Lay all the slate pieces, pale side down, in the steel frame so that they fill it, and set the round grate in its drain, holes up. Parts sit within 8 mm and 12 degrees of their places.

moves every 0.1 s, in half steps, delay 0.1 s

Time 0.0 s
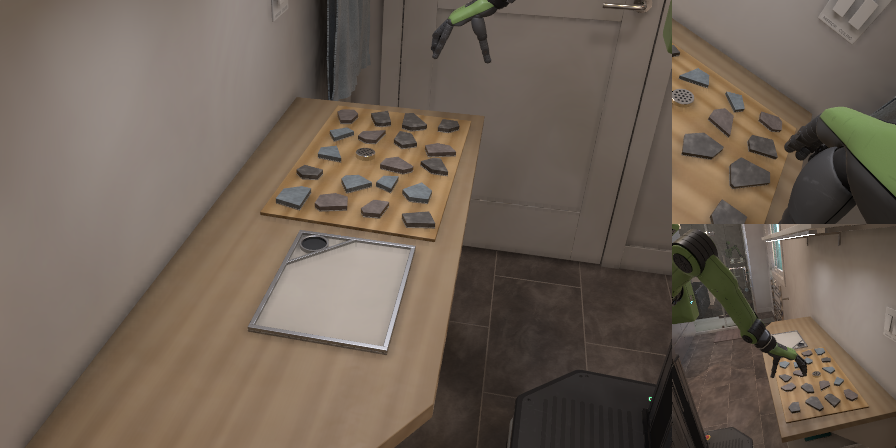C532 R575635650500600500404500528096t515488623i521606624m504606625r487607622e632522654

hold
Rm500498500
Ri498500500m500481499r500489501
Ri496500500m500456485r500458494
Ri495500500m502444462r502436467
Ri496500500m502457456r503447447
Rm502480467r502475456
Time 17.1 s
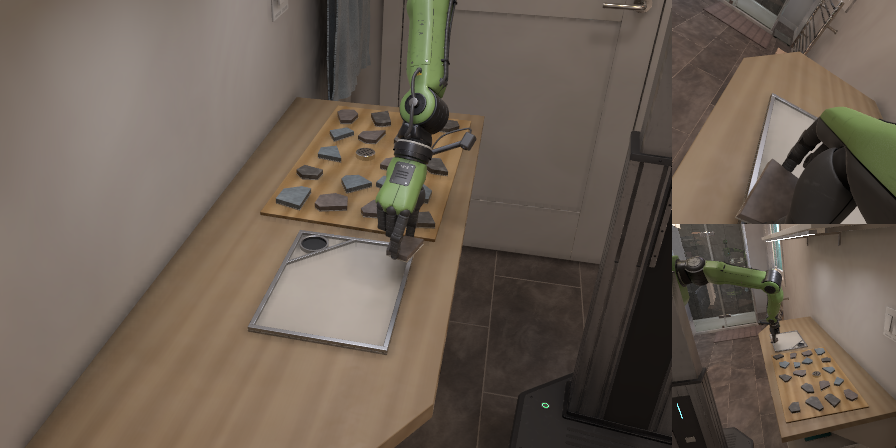C532 R531666504499600500456500410035t515512624i515580625m506545563r490543556e552562573

hold
hold
R479500490495514506500
R454500480490528512500
R431500467483542517500
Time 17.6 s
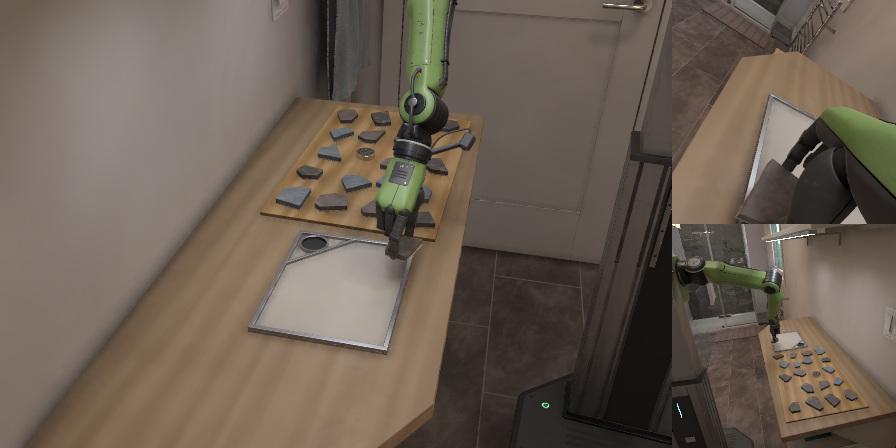C532 R530666504498600498453498412035t515512624i515580625m506545563r490543556e553564574

R417500456482552518500
R408498445483558520500
R403496435487562515500
R401498431491564511500
R401500428496564502500
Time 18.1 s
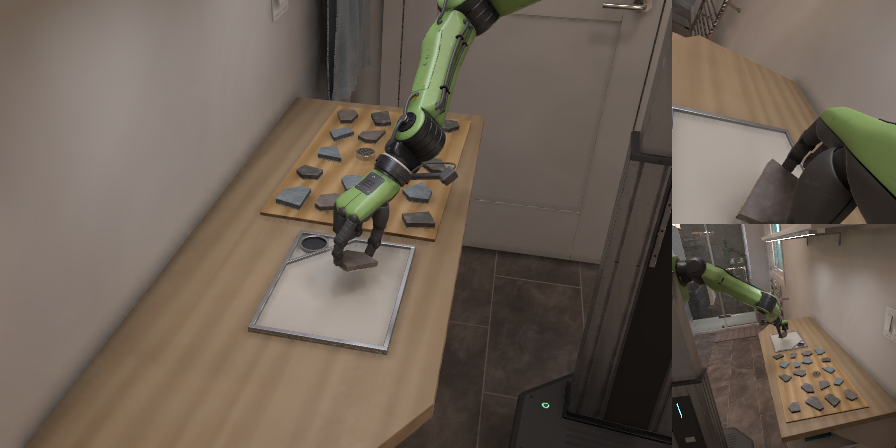C532 R508666493480597490421478443035t515512624i515580625m506545563r490543556e563588571

R408500429498562493500
R417498437500558484500
R428496452501556480500
R439490464501550474500
R460486476501540477500
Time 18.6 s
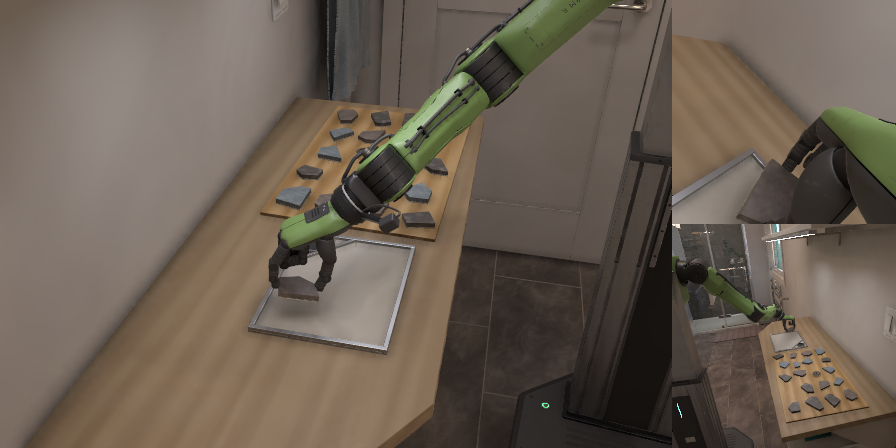C532 R487668476486599499401485492035t515512624i515580625m506545563r490543556e566604533

R476486485500528482500
R491490495499516489500
hold
hold
Rt502519497
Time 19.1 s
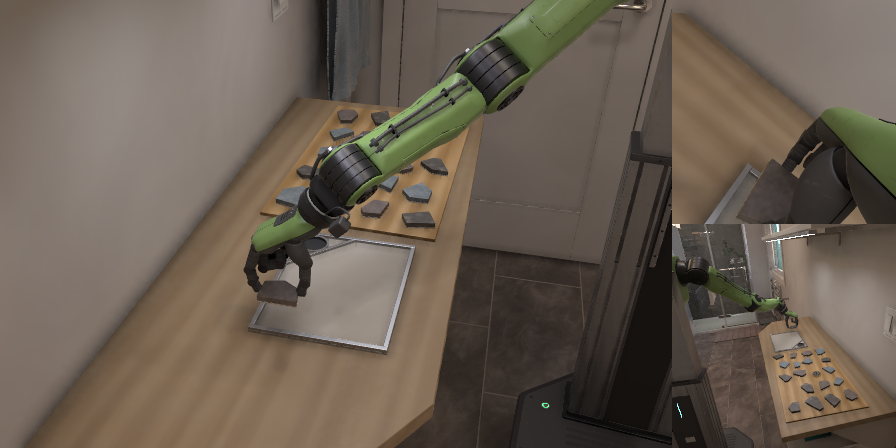C532 R481666472500600500401500514035t515512624i515580625m506545563r490543556e562597514

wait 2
R500498500500500500500
hold
R501498498
R501498498
hold
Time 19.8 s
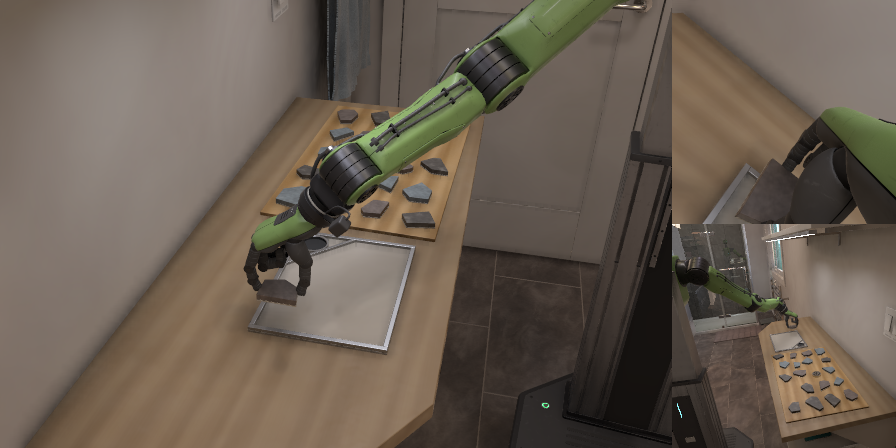C532 R481665472499600500401499514035t516513624i515580625m506545563r490543556e562597514

hold
R500494497
R498488493
hold
hold
hold
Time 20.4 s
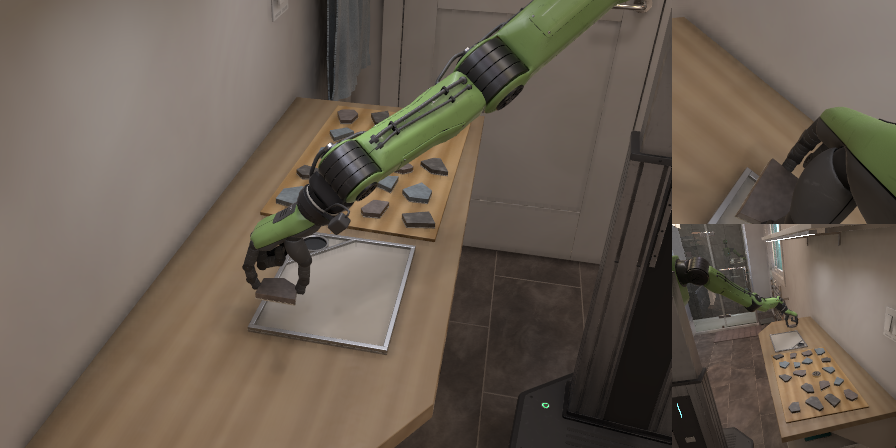C532 R481664471499600500401499514035t516513624i515580625m506545563r490543556e562596514

hold
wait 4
R501504498
R501518498e500518500
R501534498e500538500
R500546500e500548500
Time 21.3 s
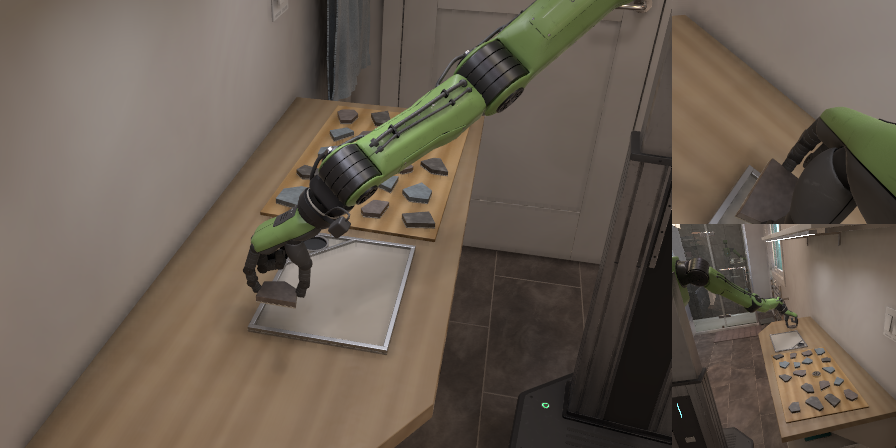C532 R481667471500600500401500514035t516513624i515580625m506545563r490543556e562597513

R498546499e498546499
R500538500e500540500
R501520498e500524500
hold
hold
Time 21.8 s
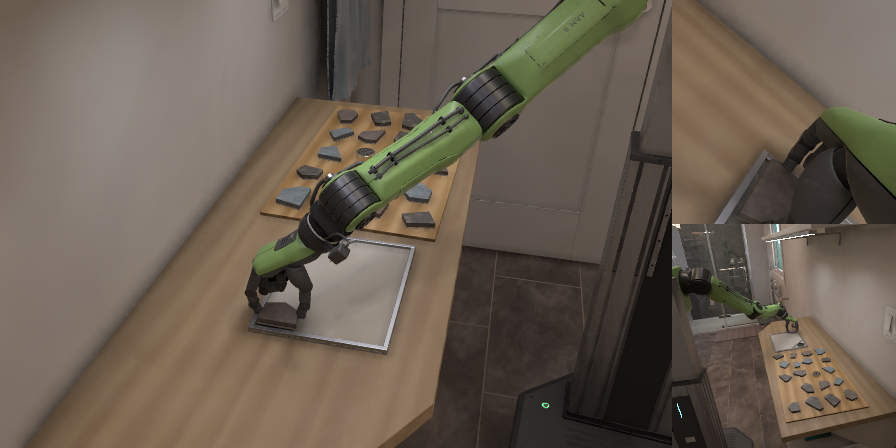C532 R481676471500600500401500514035t516513624i515580625m506545563r490543556e562608514

hold
hold
R497502497
R495500496498498499500
R497498495
R500500497t500514498i501486498
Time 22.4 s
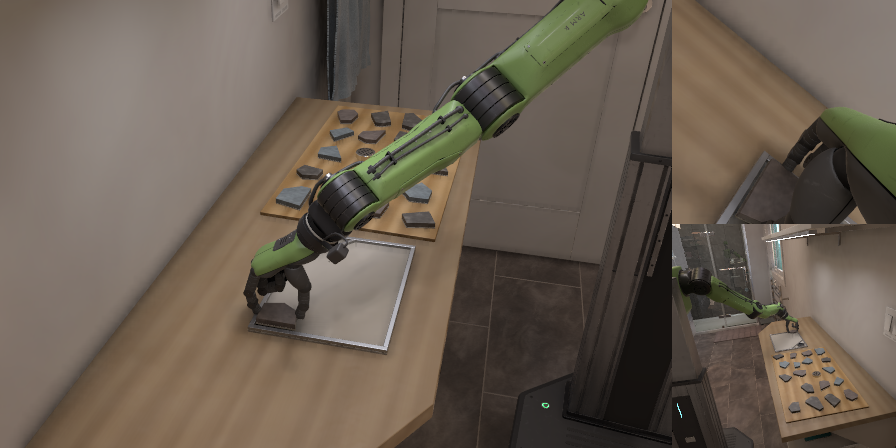C532 R481676471500600500401500514035t516513624i515580625m506545563r490543556e561607513

Rt500505500i500495500
Rt500499500i500501500
Rt500498500i500502500
Rt500497500i500503500
Rt500496500i500504500
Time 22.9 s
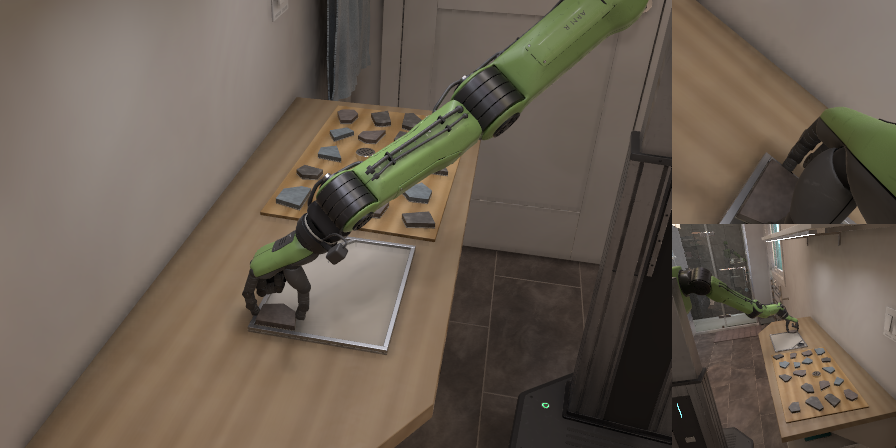C532 R480676470500600500401500513038t515510624i515582625m506545563r490543556e561607512

Ri500504500m500499505r500498504
Rt500498500i500503500m500498507r500497506
Rm500499509r500498508
Rm500500506
Rm500501504r500500504
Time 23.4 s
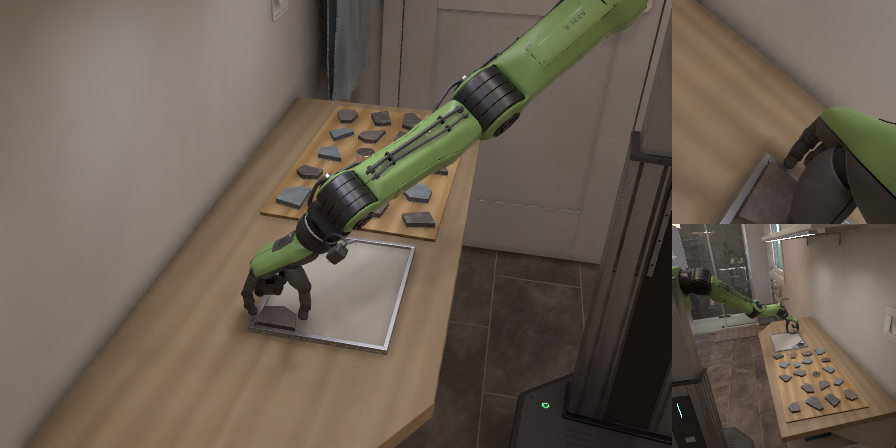C532 R480676470500600500401500513043t515507624i515586625m506543570r490540562e561607512

hold
hold
R500494500m500500501
R500482500e500486500
R500466500e500466500
